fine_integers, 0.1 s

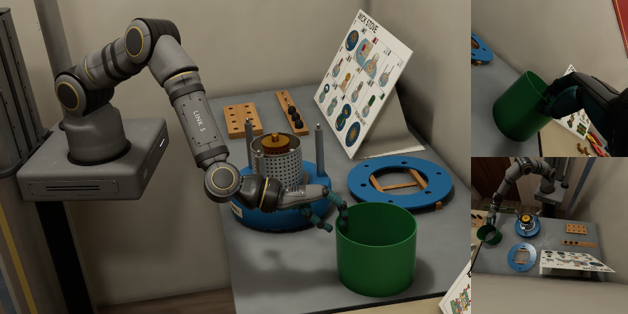R 602 -279 111, 56 1 -83, 83 0 56, 16, tips 12 26 105, 20 55 105, 5 53 105. Base. Camera 613 -1189 734, -17 87 -46, 99 14 -10
60157,-27852,11079,18810,18894,5803,1577,1236,2563,10455,1990,5465,10503,534,5335,10532,0,0,0

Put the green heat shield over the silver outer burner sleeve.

60174,-27761,10400,18802,18899,5798,803,1236,3052,10454,1989,5074,10501,534,4845,10531,3,1,0
